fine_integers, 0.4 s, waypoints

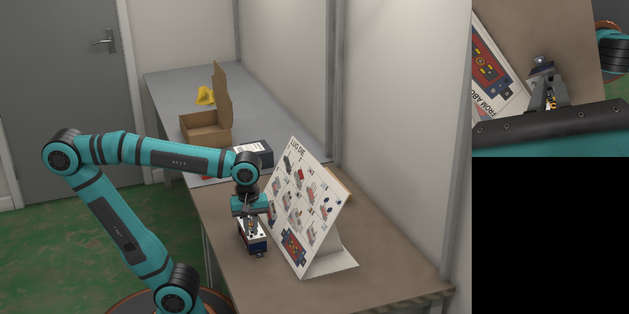R 321 -30 83, 1 0 -100, -99 -13 -1, 14. Base. Camera 360 -1512 1108, -4 89 -46, 100 1 -6
32081,-2957,8349,-23550,20748,-83,1421,0,0,0

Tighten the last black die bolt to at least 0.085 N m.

32099,-2939,7485,-27949,14302,-26,1421,17,-8,-1
